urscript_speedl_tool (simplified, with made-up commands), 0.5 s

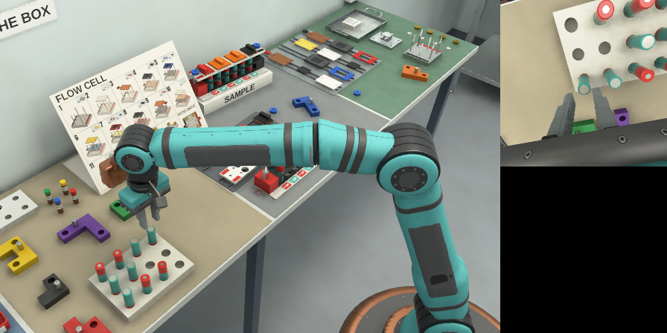R -213 921 800, 1 100 0, -67 0 -74, 27. Camera 1030, 2 68 73, 100 -3 0

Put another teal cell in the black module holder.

speedl(in_tool([0.001, 0.001, 0.011, 0.00, -0.01, 0.00]), a=5)
rq_move(193)
